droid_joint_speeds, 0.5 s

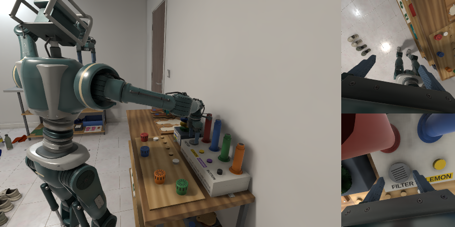R joints 66 66 -79 74 83 -76 56, 479 -482 111, 1 0 -100, -73 -68 -1, 73. L joints -24 134 58 105 135 -99 50, 353 221 504, 0 0 -100, 0 -100 0, 110. Torso joints 493. Base. Camera -439 -755 583, 86 40 -32, 44 -90 5

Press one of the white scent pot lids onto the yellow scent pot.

[0.02, -0.24, 0.03, 0.36, -0.15, -0.15, 0.59, 0.53, 0.00, 0.00, 0.00, 0.00, 0.00, 0.00, 0.00, 0.00, 0.000, 0.000, 0.000, 0.000]
